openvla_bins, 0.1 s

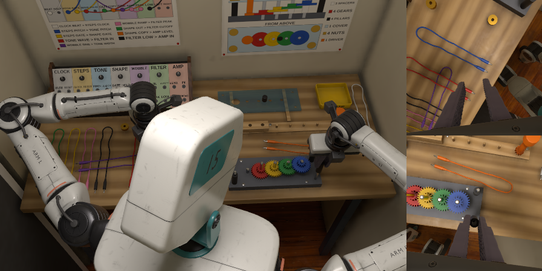R 343 78 1221, 2 39 92, 100 -4 -1, 16. L -135 56 1220, 3 57 82, 61 64 -47, 36. Base. Camera 1178, -3 -57 -82

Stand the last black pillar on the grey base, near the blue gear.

128 134 136 128 128 128 0 128 128 128 128 128 128 71 128 128 128
